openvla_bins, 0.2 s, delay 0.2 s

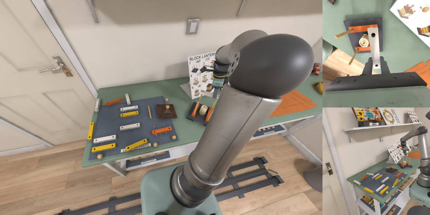R 318 -75 632, 16 71 68, 47 -66 58, 21. Base. Camera 588, 0 -66 -75

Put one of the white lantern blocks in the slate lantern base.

128 143 145 128 128 128 0 128 128 128
